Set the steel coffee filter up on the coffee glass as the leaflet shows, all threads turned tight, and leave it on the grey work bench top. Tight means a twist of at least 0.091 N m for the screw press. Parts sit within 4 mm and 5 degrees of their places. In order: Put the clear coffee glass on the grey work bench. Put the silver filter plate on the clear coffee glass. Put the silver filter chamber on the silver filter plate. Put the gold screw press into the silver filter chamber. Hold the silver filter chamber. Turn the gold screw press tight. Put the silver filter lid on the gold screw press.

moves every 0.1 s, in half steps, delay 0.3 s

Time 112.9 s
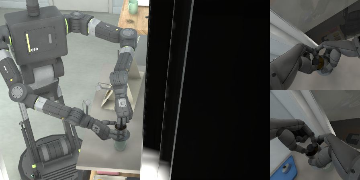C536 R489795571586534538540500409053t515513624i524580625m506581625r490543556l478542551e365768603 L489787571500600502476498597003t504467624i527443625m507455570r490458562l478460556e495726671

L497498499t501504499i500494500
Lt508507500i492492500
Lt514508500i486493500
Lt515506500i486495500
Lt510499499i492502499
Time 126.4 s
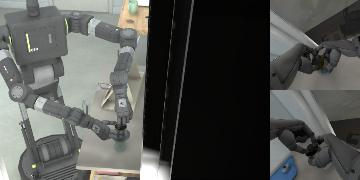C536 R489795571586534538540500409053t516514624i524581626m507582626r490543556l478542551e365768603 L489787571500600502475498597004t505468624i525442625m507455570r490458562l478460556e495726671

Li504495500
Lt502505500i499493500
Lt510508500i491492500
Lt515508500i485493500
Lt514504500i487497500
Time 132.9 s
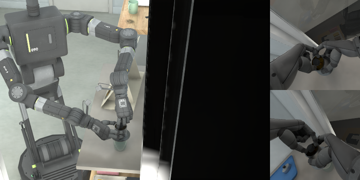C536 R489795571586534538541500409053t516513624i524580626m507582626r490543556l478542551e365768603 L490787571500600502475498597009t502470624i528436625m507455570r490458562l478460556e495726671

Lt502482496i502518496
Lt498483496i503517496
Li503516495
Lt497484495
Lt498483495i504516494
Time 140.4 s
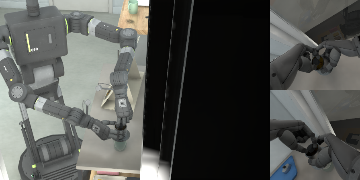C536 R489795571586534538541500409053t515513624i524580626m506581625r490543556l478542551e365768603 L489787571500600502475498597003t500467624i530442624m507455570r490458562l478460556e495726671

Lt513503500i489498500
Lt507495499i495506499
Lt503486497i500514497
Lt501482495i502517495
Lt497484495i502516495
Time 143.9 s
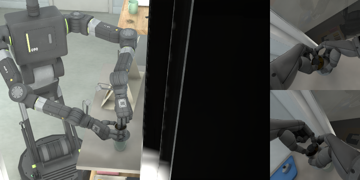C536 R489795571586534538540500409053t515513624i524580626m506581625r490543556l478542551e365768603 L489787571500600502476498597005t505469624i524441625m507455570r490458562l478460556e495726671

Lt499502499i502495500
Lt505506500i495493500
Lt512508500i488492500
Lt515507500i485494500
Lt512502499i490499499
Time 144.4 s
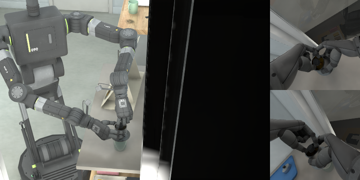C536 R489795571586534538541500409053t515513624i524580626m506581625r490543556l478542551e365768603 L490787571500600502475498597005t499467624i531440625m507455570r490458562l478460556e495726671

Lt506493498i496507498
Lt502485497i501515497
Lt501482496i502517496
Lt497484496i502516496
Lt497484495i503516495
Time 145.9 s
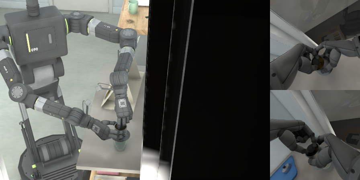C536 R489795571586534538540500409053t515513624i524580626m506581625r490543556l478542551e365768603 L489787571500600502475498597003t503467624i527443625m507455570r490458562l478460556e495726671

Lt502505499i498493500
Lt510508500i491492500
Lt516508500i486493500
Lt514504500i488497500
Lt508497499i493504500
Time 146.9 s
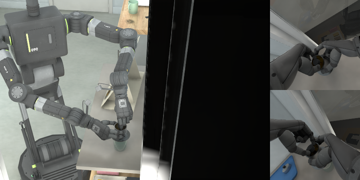C536 R489795571586534538541500409053t515513624i524580626m506581625r490543556l478542551e365768603 L489787571500600502476498597011t516472623i515437625m507455570r490458562l478460556e495726671

Lt498483495i504516494
Lt498481495i504517494
Lt499480495i504517494
Lt500480496i501517495
Lt503480497i500517495
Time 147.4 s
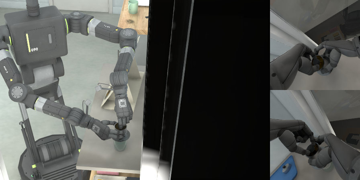C536 R489795571586534538541500409053t515513624i524580626m507581625r490543556l478542551e365768603 L489787571500600502476498597010t512471624i518437625m507455570r490458562l478460556e495726671

Lt505480497
Lt497497500i503501500
Lt496500500i504497500
Lt496501499i504496500
Lt500503499i501495500
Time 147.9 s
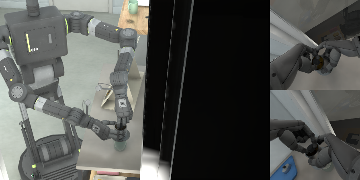C536 R489795571586534538540500409053t515513624i524580626m507581626r490543556l478542551e365768603 L489787571500600502475498597002t503466624i527444625m507455570r490458562l478460556e495726671

Lt507507500i494493500
Lt513508500i487492500
L496498502t515506500i485494500
Lt511500500i491500500
Lt505491498i497509498
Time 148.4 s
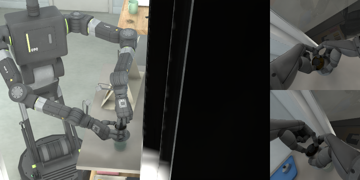C536 R489795571586534538541500409053t515513624i524580626m507581626r490543556l478542551e365768603 L489787571500600502476498597010t503471624i527436625m507455570r490458562l478460556e495726671

Lt502484496i502517496
Lt501482496i502517496
Lt497484496i502516496
Lt497484496i503516495
Lt497483495i504516494
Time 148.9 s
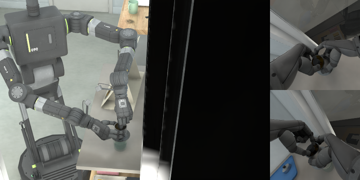C536 R489795571586534538541500409053t515513624i524580626m507581626r490543556l478542551e365768603 L489787571500600502476498597010t516471623i516437624m507455570r490458562l478460556e495726671

Lt497482495i504516494
Lt498481495i504516494
Lt499480496i503516495
Lt501479496i502517495
hold
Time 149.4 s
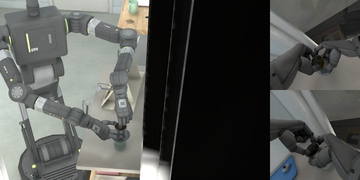C536 R489795571586534538541500409053t515513624i524580626m507581626r490543556l478542551e365768603 L489787571500600502476498597009t511471624i519438625m507455570r490458562l478460556e495726671

Lt505480496i497516494
Lt496498500i503499500
Lt495501500i504496500
Lt498503500i503494501
Lt504506500i497492501
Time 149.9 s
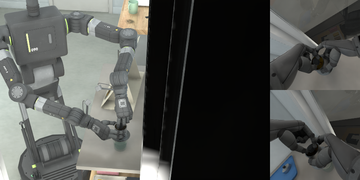C536 R489795571586534538540500409053t515513624i524580626m507581626r490543556l478542551e365768603 L489787571500600502475498597001t502466624i528444624m507455570r490458562l478460556e495726671

Lt511508500i490492500
Rt503532493 Lt515507500i485493500
Lt513503499i489497499
Lt507495499i494505499
Lt503487497i500514497
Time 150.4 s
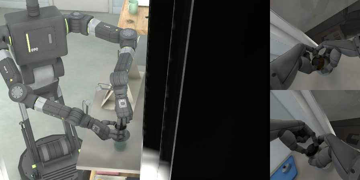C536 R489795571586534538541500409053t515513624i524580626m507581626r490543556l478542551e365768603 L489787571500600502475498597011t504471624i526436625m507455570r490458562l478460556e495726671

Lt501482496i502518496
Lt497484496i503516496
Lt497484496i503516495
Lt497483495i504516494
Lt498482495
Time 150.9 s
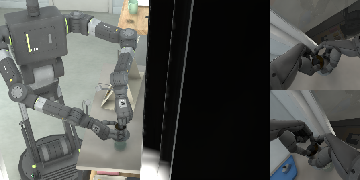C536 R489795571586534538541500409053t515513624i524580626m507581626r490543556l478542551e365768603 L489787571500600502476498597010t516471624i515437625m507455570r490458562l478460556e495726671

Lt499481495i504516494
Lt500480496i503516495
Lt501479496i502517495
hold
Lt504480496i497516494
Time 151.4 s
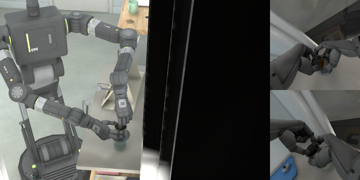C536 R489795571586534538540500409053t515513624i524580626m507581626r490543556l478542551e365768603 L489787571500600502475498597008t509470624i521439625m507455570r490458562l478460556e495726671

Lt497497500i503500500
Lt496500500i505497500
Lt496501500
Lt501504500i500494500
Lt508507500i492492500
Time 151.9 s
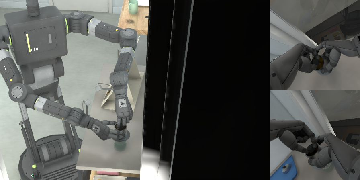C536 R489795571586534538540500409053t515513624i524580626m507581626r490543556l478542551e365768603 L489787571500600502475498597002t502466624i527443625m507455570r490458562l478460556e495726671

Lt514508500i486492500
Lt515506499i487495500
Lt510499499i493502500
Lt504489498i498511498
Lt501483496i501517496
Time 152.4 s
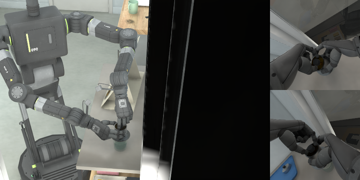C536 R489795571586534538541500409053t515513624i524580626m507581626r490543556l478542551e365768603 L489787571500600502476498597013t507473624i523433625m507455570r490458562l478460556e495726671

Lt497483496i502517495
hold
Li503516495
Lt498483495i504516495
Lt498482495i505516494
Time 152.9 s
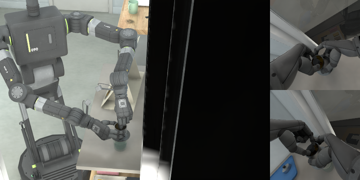C536 R489795571586534538541500409053t515513624i524580626m507581626r490543556l478542551e365768603 L489787571500600502476498597010t516471623i515437624m507455570r490458562l478460556e495726671

Lt498480495
Lt499480496i502517495
Lt502479496i501517495
Lt503480496
Lt496496500i504502500
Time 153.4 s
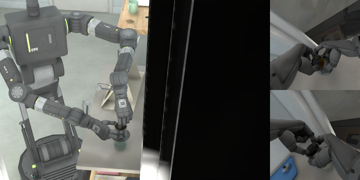C536 R489795571586534538540500409053t516513624i524580626m507581626r490543556l478542551e365768603 L489787571500600502476498597007t508470624i522439624m507455570r490458562l478460556e495726671

Lt496499500i504498500
Lt495501500i504496500
Lt498502499i501495500
Lt505506499i495493500
Lt512508500i488492500
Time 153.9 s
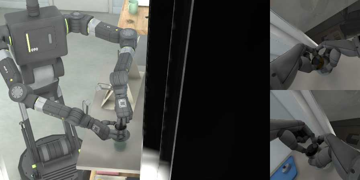C536 R489795571586534538540500409053t515513624i524580626m507581626r490543556l478542551e365768603 L489787571500600502475498597003t501467624i529443625m507455570r490458562l478460556e495726671

Lt516507500i486494500
Lt512501500i490499500
Lt506493499i496507499
Lt502485497i501515497
Lt501482496i502518496
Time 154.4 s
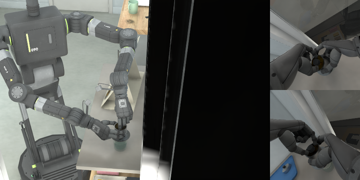C536 R489795571586534538541500409053t515513624i524580626m507581626r490543556l478542551e365768603 L489787571500600502476498597015t510474624i520433625m507455570r490458562l478460556e495726671

Lt497484496
Li503516495
Lt497483495i504516494
Lt498482495i505516494
Lt498481495i504516494
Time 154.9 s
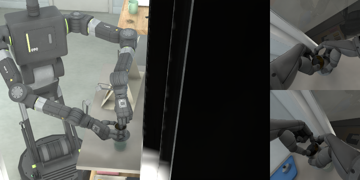C536 R489795571586534538541500409053t515513624i524580626m507581626r490543556l478542551e365768603 L489787571500600502476498597010t515471624i515437625m507455570r490458562l478460556e495726671

Lt499480495i502517494
Lt501479496i501517494
hold
Lt505480497i498516495
Lt497498500i503499501
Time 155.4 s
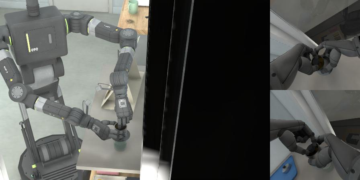C536 R489795571586534538540500409053t516513624i524580626m507581626r490543556l478542551e365768603 L489787571500600502475498597007t508470624i523440625m507455570r490458562l478460556e495726671

Lt495501500i504497501
Lt496502499i503495500
Lt502505500i499493500
Lt510508500i491492500
Lt515508500i486493500
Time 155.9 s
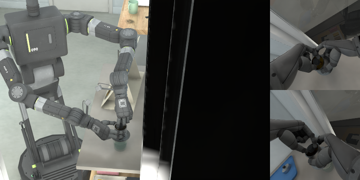C536 R489795571586534538540500409053t515513624i524580626m507581626r490543556l478542551e365768603 L489787571500600502475498597003t500467624i529442625m507455570r490458562l478460556e495726671

Lt514504500i488496500
Lt508497499i493503499
Lt503487497i499512497
Lt501482496i502518496
Lt497483496i502516496
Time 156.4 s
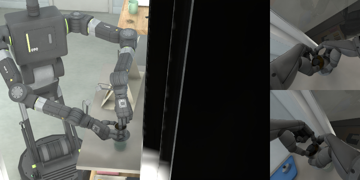C536 R489795571586534538541500409053t515513624i524580626m507581626r490543556l478542551e365768603 L489787571500600502476498597016t513475624i518433625m507455570r490458562l478460556e495726671

hold
Lt497483495i504516494
Lt497482495
Lt497481495i505517494
Lt497480495
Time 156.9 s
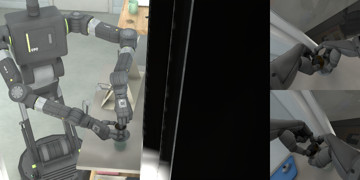C536 R489795571586534538541500409053t516513624i524580626m507581626r490543556l478542551e365768603 L489787571500600502475498597010t515471624i515437625m507455570r490458562l478460556e495726671

Li502517495
Lt498480496i500517495
Lt499480496
Lt491495499i504500500
Lt489498499i506496501
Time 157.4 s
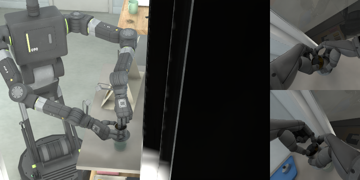C536 R489795571586534538540500408053t516513624i524580626m507581626r490543556l478542551e365768603 L489787571499600502475498597006t511469624i524441625m507455570r490458562l478460556e495726671

Rt500531493 Lt489499498i506495500
Lt497501499i502494500
Lt506506499i494492500
Lt513508500i487492500
L496498502t516506500i486494500
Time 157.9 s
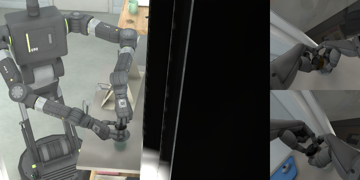C536 R489795571586534538540500409053t516514624i524580626m507581626r490543556l478542551e365768603 L489787571500600502475498597004t499467624i530441625m507455570r490458562l478460556e495726671

Lt511500500i491501500
Lt505491498i497509498
Lt502484496i502517496
Lt501483496i503517496
Lt497484496
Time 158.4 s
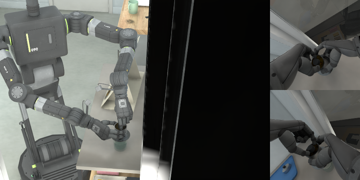C536 R489795571586534538541500409053t515514624i524580626m507582626r490543556l478542551e365768603 L489787571500600502476498597016t515474624i516432625m507455570r490458562l478460556e495726671

Li503516495
Lt496483495
Lt496482495i503517494
Lt496481495i504517494
Li504518494
Lt496480496
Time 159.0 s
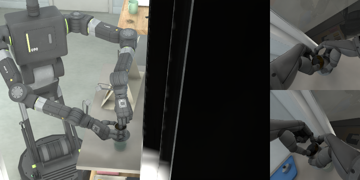C536 R489795571586534538540500409053t515514624i524580626m507581626r490543556l478542551e365768603 L489787571500600502475498597009t515470624i517437625m507455570r490458562l478460556e495726671

Lt498480496i499516495
hold
Lt489498499i505496501
Rt502530493m499482495 Lt488500499i507492502
Lt490501498i505491501
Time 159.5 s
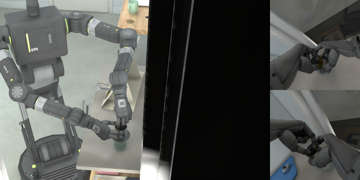C536 R489795571586534538540500408053t515514624i524581626m507582626r490543556l478542551e366768603 L488787571499600502476498597002t510468625i525445624m507455570r490458562l478460556e495726671

Lt501504499i498491501
Lt510508499i490492500
Lt515508500i486493500
Lt513503500i489497500
Lt507495499i495505499
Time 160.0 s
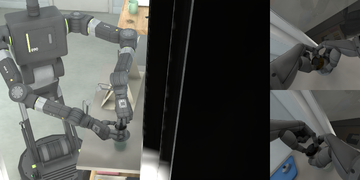C536 R489795571586534538541500409053t515514624i524580626m507582625r490543556l478542551e365768603 L490788571500600502475498597006t500468624i530439625m507455570r490458562l478460556e495726671

Lt503486497i500514497
Lt501482496i502518496
Lt497484496i502516496
Li503516495
Lt497483495
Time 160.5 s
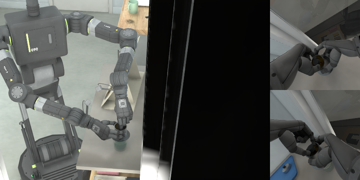C536 R489795571586534538541500409053t515514624i524580625m506581625r490543556l478542551e365768603 L489787571500600502476498597011t516471623i516436624m507455570r490458562l478460556e495726671

Li504516494
Lt497481495i504517494
Lt496481495i504517494
Lt496480496i502518495
Lt497480496i500517495
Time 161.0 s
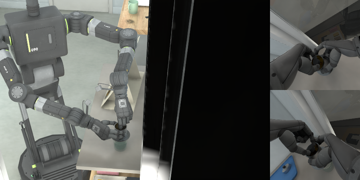C536 R489795571586534538540500409053t515513624i524580625m506581625r490543556l478542551e365768603 L489787571500600502475498597009t515471624i517437625m507455570r490458562l478460556e495726671

Lt499480496
Lt490496499i504498501
Lt488499499i506494501
Lt489500498i506492501
Lt498502498i501492500
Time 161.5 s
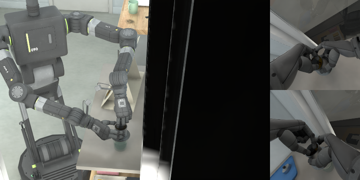C536 R489794571586534538540500408053t516514624i524581626m506582625r490543556l478542551e366768603 L488787571499600502476498597001t510467625i525447624m507455570r490458562l478460556e495726671

Lt507507499i493492500
Lt514508500i487492500
Lt515506500i487495500
Lt510499500i492502500
Lt504489498i498511498
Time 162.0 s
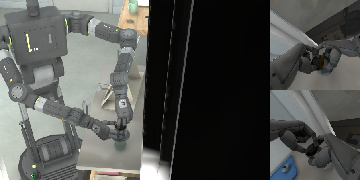C536 R489795571586534538541500409053t515514624i524581625m506582625r490543556l478542551e365768603 L489787571500600502475498597011t504471624i526435625m507455570r490458562l478460556e495726671

Lt501483496i501517496
Lt497484496i502517496
Lt497484496i503516495
Li503516495
Lt497483495i504517494
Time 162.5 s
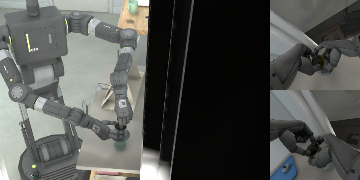C536 R489795571586534538541500409053t515514624i524581625m506582625r490543556l478542551e365768603 L489787571500600502476498597010t516471624i515437625m507455570r490458562l478460556e495726671

Lt497482495i505517494
Lt496481495
Lt496480496i503518494
hold
Lt499480496i499515495
Lt491496499i504498501
